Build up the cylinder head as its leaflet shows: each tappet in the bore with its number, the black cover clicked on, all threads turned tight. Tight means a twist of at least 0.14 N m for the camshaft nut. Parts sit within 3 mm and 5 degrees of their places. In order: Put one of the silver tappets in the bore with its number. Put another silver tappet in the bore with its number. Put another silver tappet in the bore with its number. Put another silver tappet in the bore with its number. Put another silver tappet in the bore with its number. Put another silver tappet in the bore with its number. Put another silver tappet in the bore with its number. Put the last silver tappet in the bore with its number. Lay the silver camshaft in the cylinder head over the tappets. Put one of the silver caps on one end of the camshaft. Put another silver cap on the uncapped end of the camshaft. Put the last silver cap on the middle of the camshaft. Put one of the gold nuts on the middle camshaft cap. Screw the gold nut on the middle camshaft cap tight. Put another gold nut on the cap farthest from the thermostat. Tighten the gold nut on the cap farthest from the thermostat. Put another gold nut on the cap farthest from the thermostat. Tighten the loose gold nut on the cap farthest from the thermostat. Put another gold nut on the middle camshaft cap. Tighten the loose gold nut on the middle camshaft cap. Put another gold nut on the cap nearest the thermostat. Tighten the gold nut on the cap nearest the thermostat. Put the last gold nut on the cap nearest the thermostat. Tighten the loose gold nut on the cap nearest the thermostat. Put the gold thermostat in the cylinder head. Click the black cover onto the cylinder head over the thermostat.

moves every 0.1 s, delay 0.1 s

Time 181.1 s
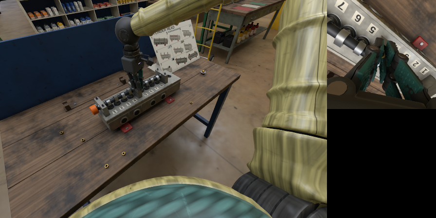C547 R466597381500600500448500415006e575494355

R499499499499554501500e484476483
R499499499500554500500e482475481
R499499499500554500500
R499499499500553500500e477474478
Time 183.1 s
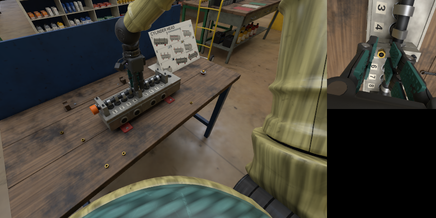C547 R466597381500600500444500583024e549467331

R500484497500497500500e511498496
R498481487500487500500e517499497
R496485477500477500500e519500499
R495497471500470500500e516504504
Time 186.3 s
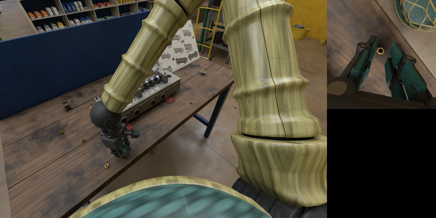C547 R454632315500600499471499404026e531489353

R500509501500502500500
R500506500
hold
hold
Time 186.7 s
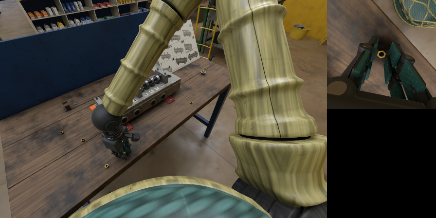C547 R454635315500600499465499406022e528490354

R500500500500500500478
hold
hold
hold
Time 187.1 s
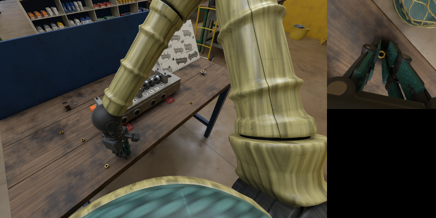C547 R454635315500600499465499406007e528490354

hold
hold
R500490500
R499479501
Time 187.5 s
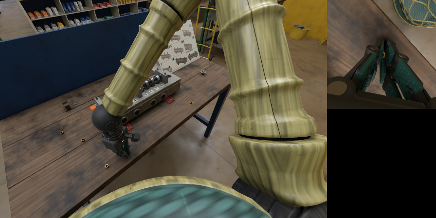C547 R454635315500600499465499406006e528490354

R497467504500502500500e525489494
R494459509500504500500e530490494
R489453518500506500500e531490494
R485451526500509500500e528491493
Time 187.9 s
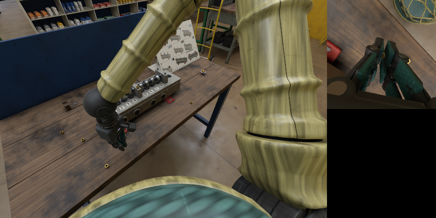C547 R452620318499600500462499408006e538485351

R480452533500512500500e521493494
R477455537500513499500e512495495
R476457540500514499500e504495495
R475461541500515500500e498495495
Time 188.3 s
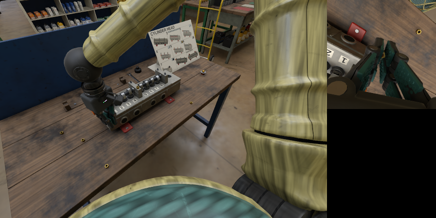C547 R444599333500600499446499416006e548482349

R475471540501515500500e492497497
R477483537501513500500
R484502525500508500500
R493516511500504500500
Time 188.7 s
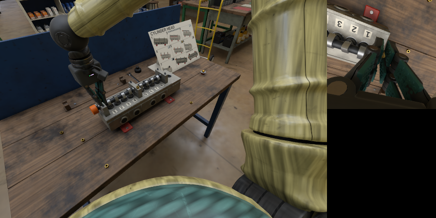C547 R434588349500600499430499428006e545481348

R499515503
hold
R500500499
hold
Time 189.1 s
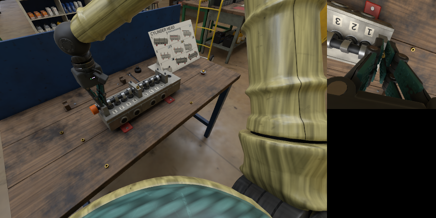C547 R433593351500600499429499430006e542483349

hold
R500501500
R500503500
R500504500
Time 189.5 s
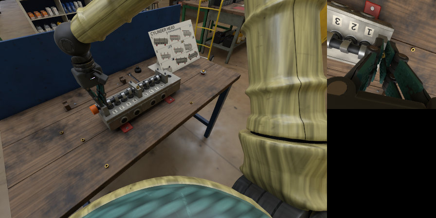C547 R433593351500600499429499430006e542483349

R500504500
R500504500
R500504499
R500504499e500503503
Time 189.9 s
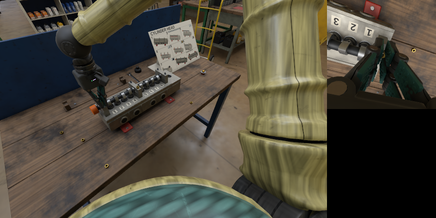C547 R433595351500600499429499430006e541483349

R500503500
hold
hold
R500503500
hold
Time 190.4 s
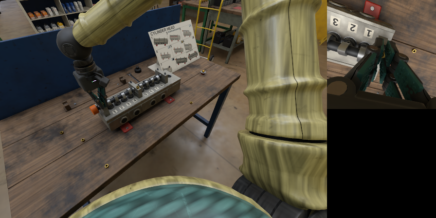C547 R433596351500600499429500430006e541484350

hold
R500503500500523500500
R500503499500546501500e485476475
R500503499501554500500e482474471
R500502499500554500500
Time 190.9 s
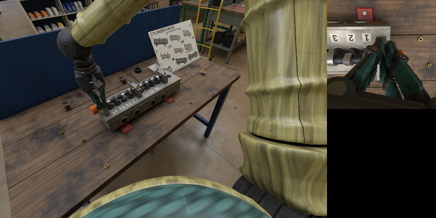C547 R433596351500600500403500477006e536476342

R500502500500554500500e476473464
R500502500500555500500
R500501500500555500500e472477461
R500501499500555500500
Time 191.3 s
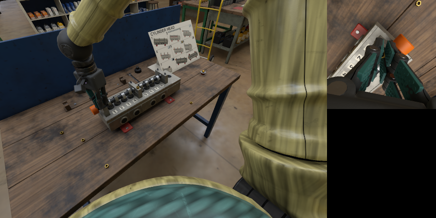C547 R433596351500600500417500555006e526465326

R500501500500555500500e470483460
R500501499500555500500
R500500500500554500500e469488459
R500500500500552500500
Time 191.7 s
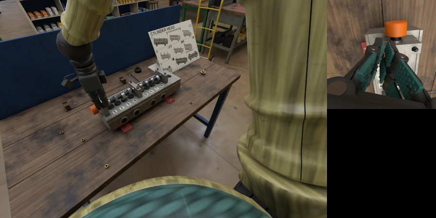C547 R433596351500600500474500597006e516459312

R500500500500540500500
R500499500500524500518e485497482
R500499500500511500500
hold
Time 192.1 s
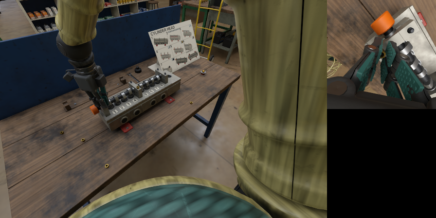C547 R433596351500600500525500597018e506457300

hold
R500500499500496500500
R500500499500477500500e514503517
R500500500500456499500e526506533
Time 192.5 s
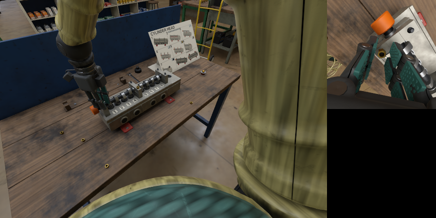C547 R433596351500600500512500599024e509457302

R501501501500447499500
R500501501500445500500e531512542
R499500499500445500500e532516543
R500500500500446500500
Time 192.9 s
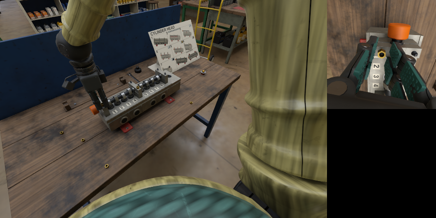C547 R433596351500600500443500582024e518461315

R501501500500445500500e528521540
R500500500500445500500e527524541
R499500500501445500500e525526539
R499500500501446500500
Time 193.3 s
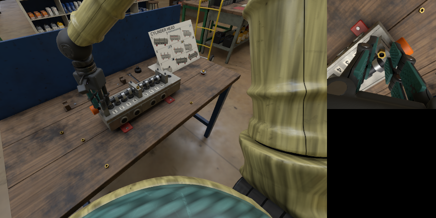C547 R433596351500600501400500502024e534472337

R500500499500445499500e519528534
R500500499500445499500
R500501500500445500500e516530530
R499501500500445500500e515531529
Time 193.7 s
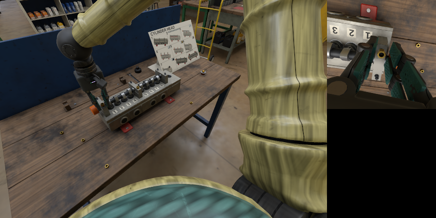C547 R433596351500600500424500435024e540481347

R499500500500445499500e512531526
R500500500501445499500
R500501499500445500500e509528521
R500500499500445500500e508529521
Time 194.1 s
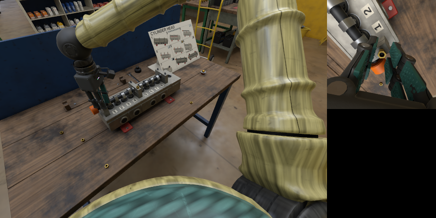C547 R433596351500600500498500400024e545493358

R500501500500446500500
R499501500500446500500e505525515
R499500499501447499500e505525515
R500500500501448499500
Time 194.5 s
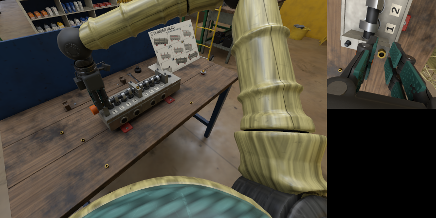C547 R433596351500600499572500431024e549505366

R500500500500448500500e503521511
R500501499500448500500e502522511
R500501500501447500500e501521510
R500500500501447499500e501521510
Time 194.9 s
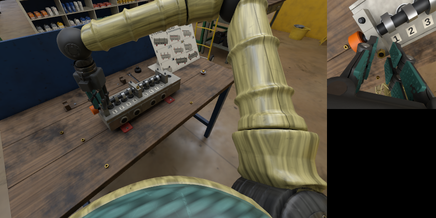C547 R433596351500600500600500503024e550515371

R499500499500448499500
R500500499500448499500e500518508
R500500500500447500500
R500500500500447500500e501518507
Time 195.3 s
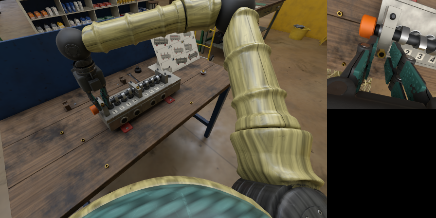C547 R433596351500600500568500574024e550523375

R500500500500458500500
R499501499500479500500
R499500499
hold
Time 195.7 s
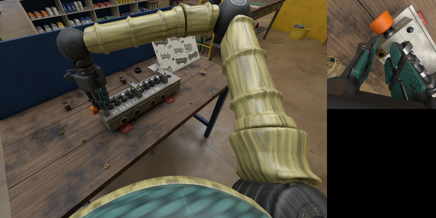C547 R433596351500600500525500597024e550529377

hold
R500500500500500500476
hold
hold
hold
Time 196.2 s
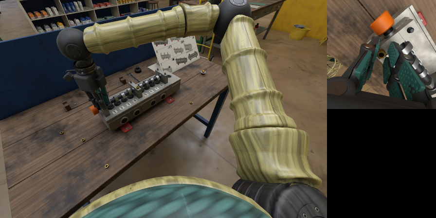C547 R433596351500600500525500597009e550529377

hold
hold
R500499500500510500500e499499499
R500499500500531500500
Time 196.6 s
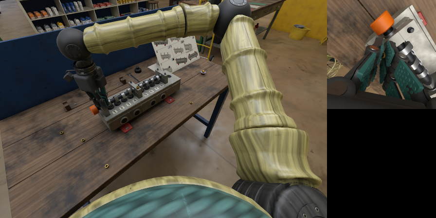C547 R433596351500600500525500597006e550529377

R500499500500546500500e499485494
R500500500500552500500e499484494
R500499500500553500500
R500499500500553500500e500481492
